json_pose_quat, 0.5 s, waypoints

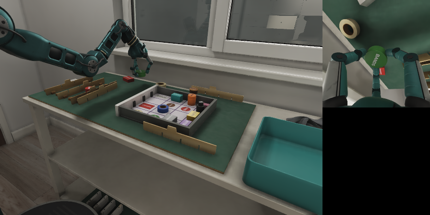R 691 -34 106, 19 4 -98, -52 85 -7, 53, tips 0 -36 152, 29 17 152, -31 18 152. Base. Camera -162 -692 407, 77 47 -43, 53 -85 1
{"arm": {"position": [0.691, -0.034, 0.106], "rotation": [0.099, -0.274, 0.957, -0.009], "gripper": 0.053, "thumb": [0.000, -0.036, 0.152], "index": [0.029, 0.017, 0.152], "middle": [-0.031, 0.018, 0.152]}, "base": [0.000, 0.000, 0.000]}

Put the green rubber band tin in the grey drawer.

{"arm": {"position": [0.653, -0.094, 0.107], "rotation": [0.087, -0.028, 0.996, -0.014], "gripper": 0.038, "thumb": [0.000, -0.030, 0.151], "index": [0.024, 0.014, 0.151], "middle": [-0.024, 0.014, 0.151]}, "base": [0.001, 0.000, 0.000]}
